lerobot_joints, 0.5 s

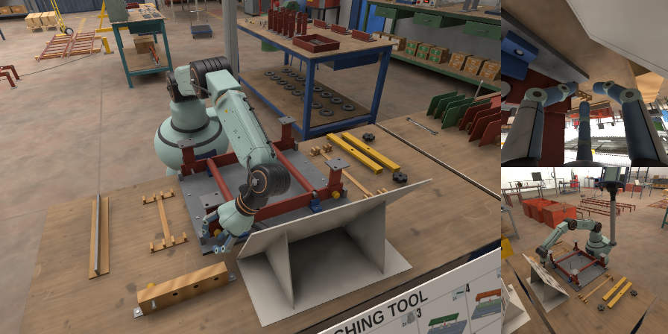R joints -5 56 56 -30 82 80, 578 -73 62, -26 -51 -82, 47 -81 36, 31, tips 0 -23 147, 20 12 146, -20 12 147. Torso joints 279. Base. Camera 1114 -156 676, -76 28 -58, 37 93 -4
{"j1.pos": -4.8, "j2.pos": 55.9, "j3.pos": 56.3, "j4.pos": -30.2, "j5.pos": 81.8, "j6.pos": 80.4, "grip.pos": 22, "thumb_x.pos": 0.0, "thumb_y.pos": -23.5, "thumb_z.pos": 146.5, "index_x.pos": 20.1, "index_y.pos": 11.7, "index_z.pos": 146.5, "middle_x.pos": -20.1, "middle_y.pos": 11.8, "middle_z.pos": 146.6, "t1.pos": 278.7, "forward.pos": 0.0, "left.pos": 0.0, "turn_left.pos": 0.0}

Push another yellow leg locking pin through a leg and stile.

{"j1.pos": -4.9, "j2.pos": 56.0, "j3.pos": 56.3, "j4.pos": -30.1, "j5.pos": 83.0, "j6.pos": 79.8, "grip.pos": 22, "thumb_x.pos": 0.0, "thumb_y.pos": -24.3, "thumb_z.pos": 146.3, "index_x.pos": 19.7, "index_y.pos": 11.7, "index_z.pos": 146.2, "middle_x.pos": -20.5, "middle_y.pos": 12.0, "middle_z.pos": 145.9, "t1.pos": 278.7, "forward.pos": 0.0, "left.pos": 0.1, "turn_left.pos": 0.0}
